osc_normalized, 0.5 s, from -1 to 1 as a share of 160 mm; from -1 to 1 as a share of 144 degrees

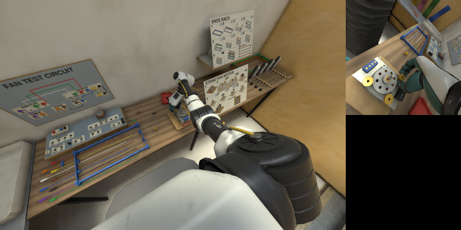R 491 -303 893, 0 -1 -100, -20 98 0, 18, tips 15 31 124, 24 64 125, 6 63 126, -10 41 66, -22 39 60. Base. Head -29 55. Camera 55 -37 1553, 50 -28 -82, -49 -87 0

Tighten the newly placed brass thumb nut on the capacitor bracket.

[-0.008, 0.006, -0.002, 0.000, 0.002, -0.371, 1.00, 0.021, 0.153, -0.066, -0.008, -0.089, -0.031, -0.006, -0.079, -0.041, 0.001, 0.000, -0.031, 0.008, -0.001, -0.027, 0.000, 0.000, 0.000, 0.000, 0.000]
